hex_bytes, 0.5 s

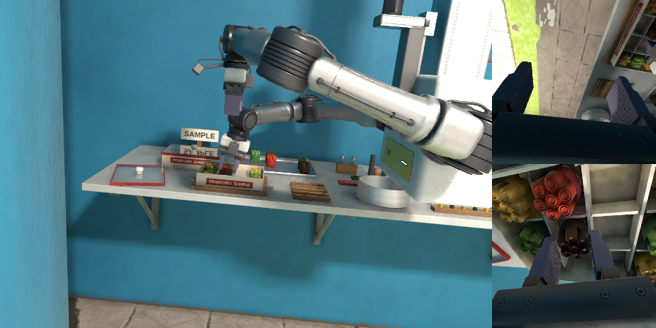R -32 345 1310, -21 98 1, 98 21 -6, 39. L -24 120 1070, 0 100 0, 4 0 100, 94. Base. Camera 407, 2 24 97, 100 -8 0

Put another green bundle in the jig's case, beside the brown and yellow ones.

8087C6801800800800764800800800800800800000800800800
